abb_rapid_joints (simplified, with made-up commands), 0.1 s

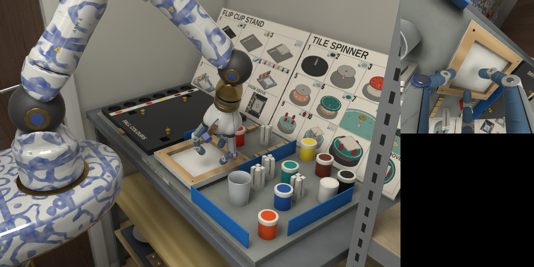R joints 15 27 -14 113 26 52 -136, 432 -121 90, -1 28 -96, 1 96 28, 50, tips 0 -33 146, 29 17 146, -29 17 147. Torso joints 571. Base. Camera -85 -847 644, 47 73 -49, 83 -56 -3
MoveAbsJ [15.0,27.4,-14.4,113.2,26.2,51.8,-136.1], v10, fine, tool0;
g_MoveTo 50.0;
Set_thumb [0.0,-32.9,146.5];
Set_index [28.7,16.5,146.5];
Set_middle [-28.6,16.6,146.9];
Set_torso [570.9];
Set_base [0.0,0.0,0.0];

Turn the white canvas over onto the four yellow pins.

MoveAbsJ [17.7,27.1,-12.6,113.2,25.3,51.3,-137.5], v150, fine, tool0;
g_MoveTo 50.2;
Set_thumb [0.0,-33.8,146.9];
Set_index [28.7,16.6,146.4];
Set_middle [-28.8,16.6,146.9];
Set_torso [571.9];
Set_base [0.1,-0.2,0.0];
